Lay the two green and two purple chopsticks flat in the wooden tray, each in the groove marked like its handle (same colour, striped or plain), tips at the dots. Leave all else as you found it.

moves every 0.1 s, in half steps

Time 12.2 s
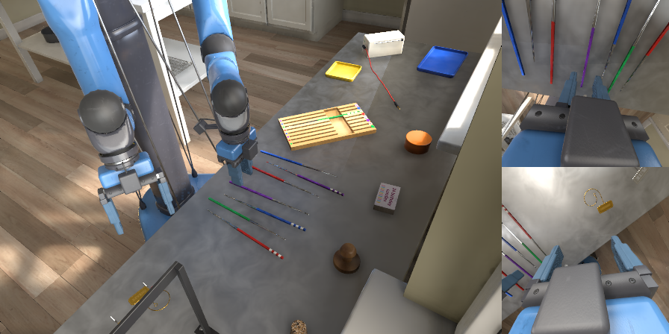C544 R430645365510595470408497460094e400633443 L479664408500600500443500418032e468617486

R451498506498514496500
R468498505499510497500
R484500502
hold
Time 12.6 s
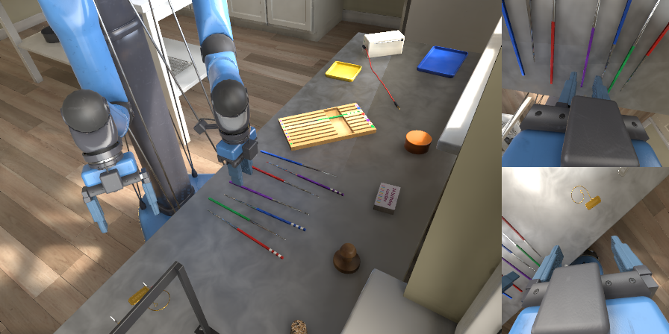C544 R424645366510595469406499466094e398633447 L479664408500600500443500418032e468618486

hold
hold
L514514493500500500488
L527530484
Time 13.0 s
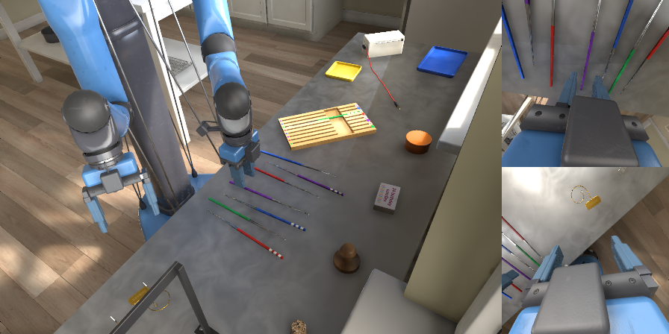C544 R424645366510595469406499466094e398633447 L481666407500600501443500418032e469617486

L527536484
L520534487
L513526492
L504516498
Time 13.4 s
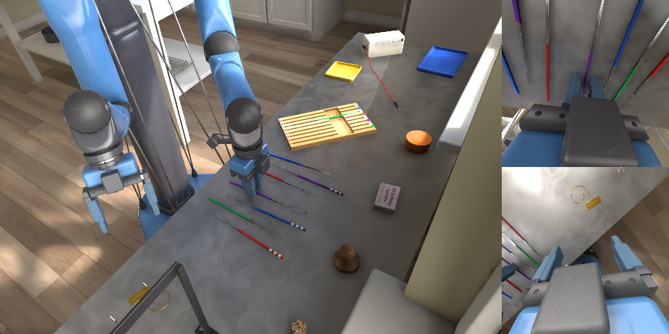C544 R424645366510595469406499466094e398633447 L485673405500600501443501418020e471615483

R499498502
hold
L500500500498502499480
hold
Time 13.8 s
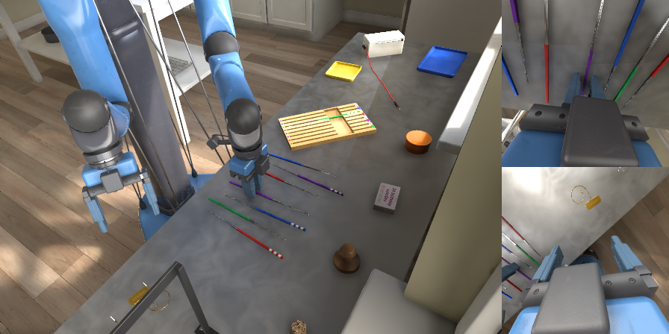C544 R424644366510595469406499466094e398633447 L485673405500600500443500418020e471615483

hold
hold
hold
hold
hold
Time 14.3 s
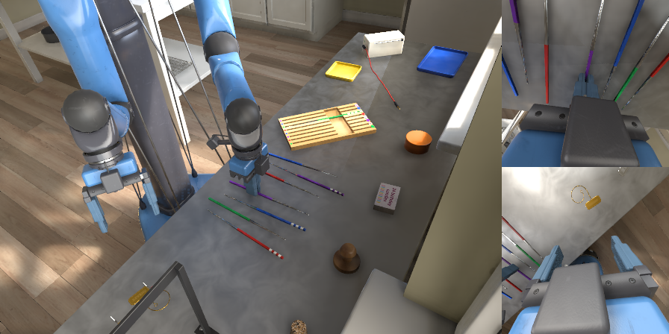C544 R424644366510595469406499466094e398633447 L485673405500600500443500418004e471615484

hold
L500488500
L502476501
L512466510500512500500
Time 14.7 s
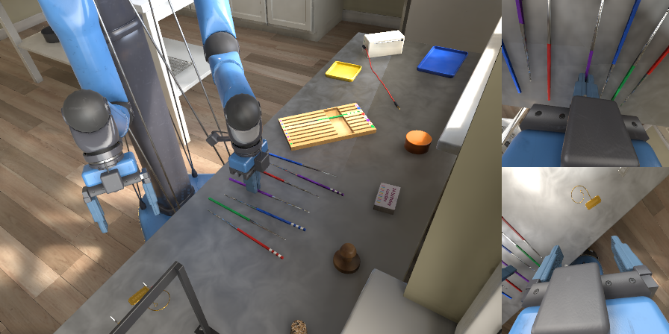C544 R424645366510595469406499466094e398633447 L485671405500600500443500418004e471615484

L528462523500528500500
L546466540502546501500
L561472549503562499500
L568482557501570498500
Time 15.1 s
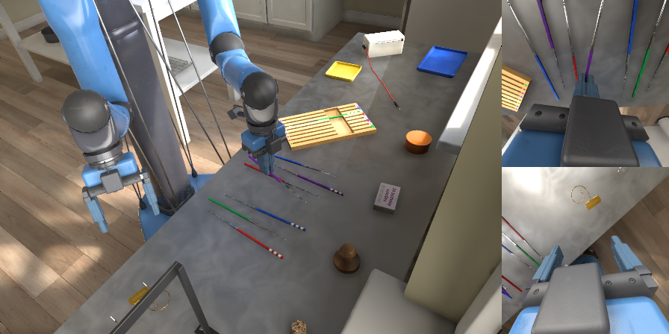C544 R424644366510595469406499466094e398633447 L496663414500600500415500447004e474618489

L570490558501572498500
L572496559501572498500
L572498559502574497500
L572500559502574497500
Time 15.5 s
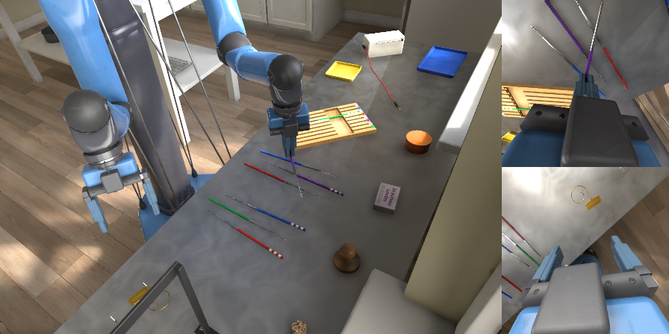C544 R424644366510595469406499466094e398633447 L512662427502600500400502500004e479622497

L572500559504574498500
L572500559504574498500
L572500559503574499500
L572502559503574499500
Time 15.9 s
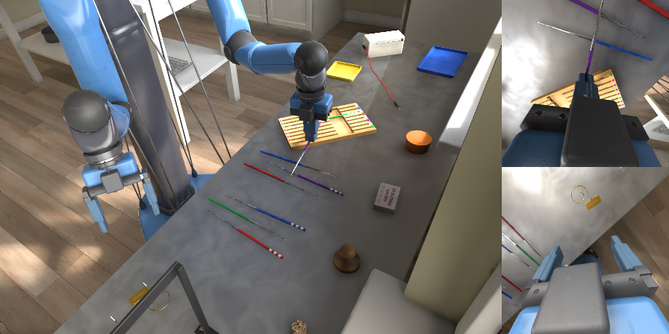C544 R424644366510595469406499466094e398633447 L526662438502600500412502547004e483624503

L572504559502574497500
L572508559502572497500
L570510558504572498500
L564512552503566499500
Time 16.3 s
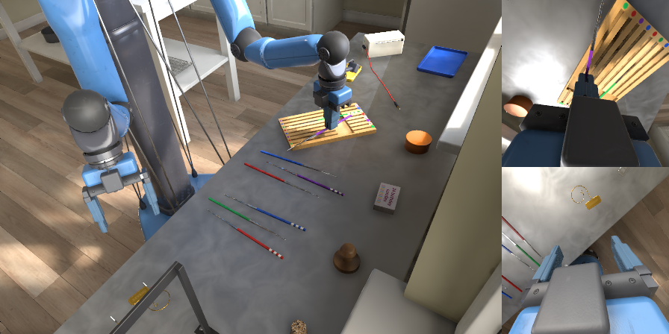C544 R424644366510595469406499466094e398633447 L543664453504600501455501589004e487625508

L555512543503556499500
L540508533503542499500
L526506522501528498500
L512502510501514498500
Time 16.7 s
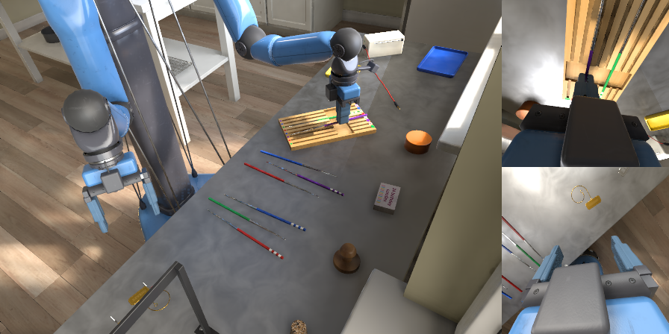C544 R424644366510595469406499466094e398633447 L551666459504600501481500598004e491624511

hold
hold
hold
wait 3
L500506500
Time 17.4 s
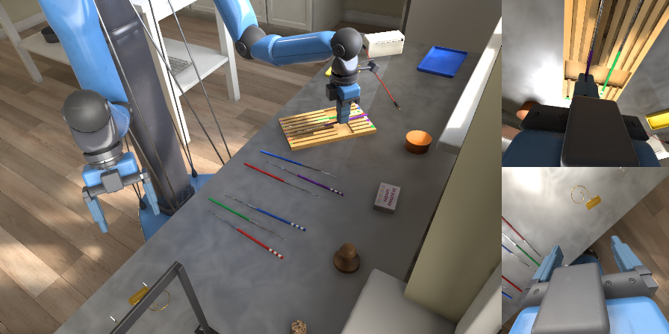C544 R424644366510595469406499466094e398633447 L551666459504600501482500598004e491624511

L502510501
L499512502
L497512501
L496512499499502502500
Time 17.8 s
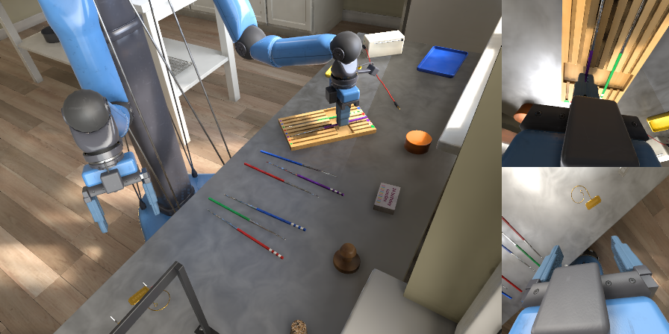C544 R424644366510595469406499466094e398633447 L551669459504600501482500598004e490625511

L497510501498500506500
L498508499498500506500
L498506499498500506510
L500504500499500504506
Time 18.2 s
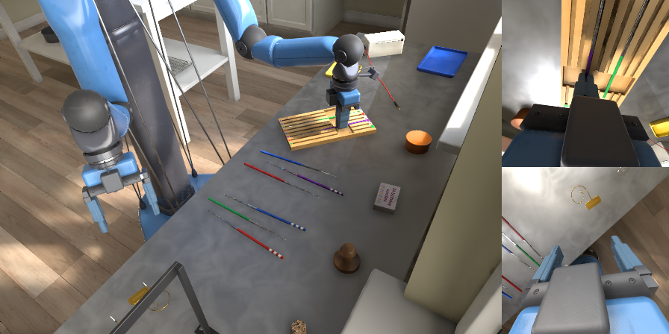C544 R424644366510595469406499466094e398633447 L551671459500600500482500598004e491624511

hold
hold
hold
hold
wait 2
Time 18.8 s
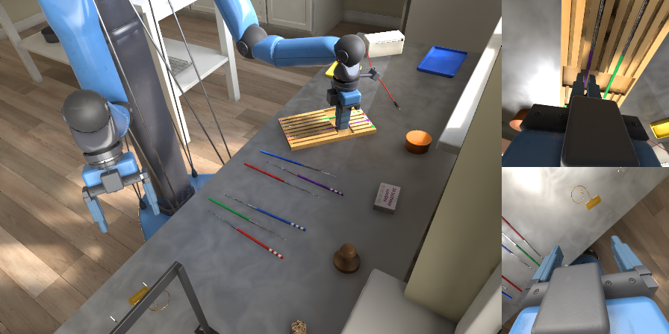C544 R424644366510595469406499466094e398633447 L551671459499600500482500598010e492624511

L499490502
L496478499500498500522
L484470487500488500500
L465466473500474500500
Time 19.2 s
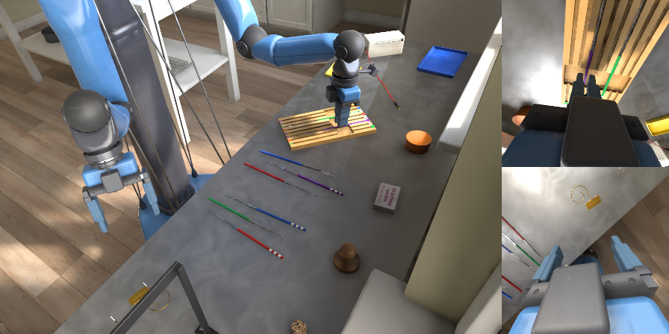C544 R424644366510595469406499466094e398633447 L550668459499600500480500598010e491624510

L441470454500456500500
L421478441500440500500
L411484435500432500500
L408490433500430500500
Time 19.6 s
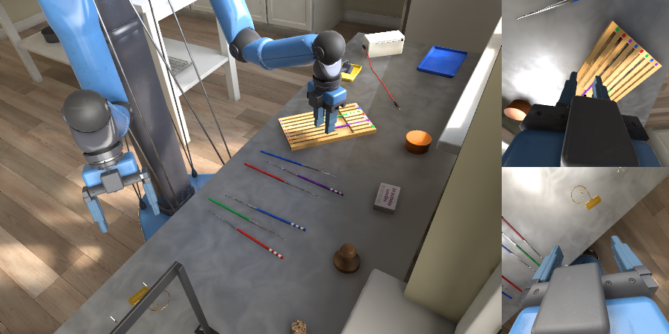C544 R424644366510595469406499466094e398633447 L534662446500600500441500581032e486625507

L409496431500428500500
L409498431499428502500
L409500431499428502500
L407500430499428502500
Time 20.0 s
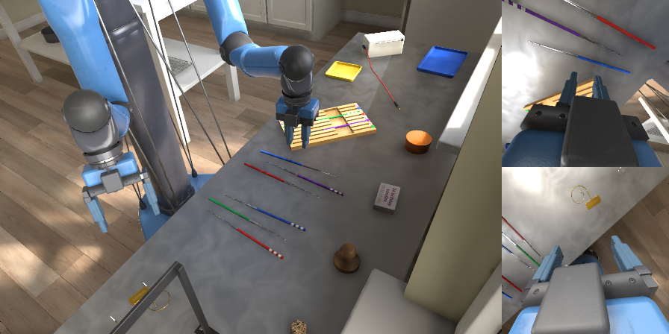C544 R424644366510595469406498466094e398633447 L514661431500600500408500539032e479624500

L407500430499428502500
L409500431500428500500
L409500431500428500500
L407502430499428502500
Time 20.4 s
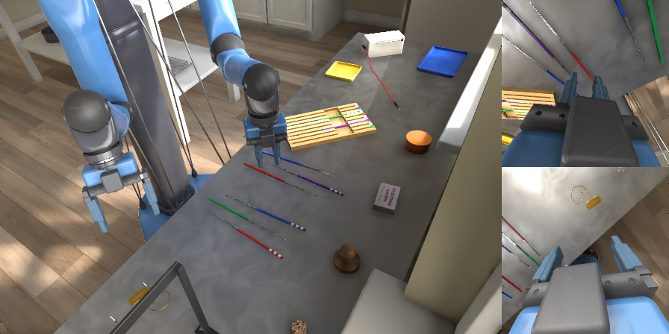C544 R424644366510595469406499466094e398633447 L493662416501600500401501485032e473620491

L409504431499428502500
L411504432499430502500
L418506439499436502500
L430506447500444500500
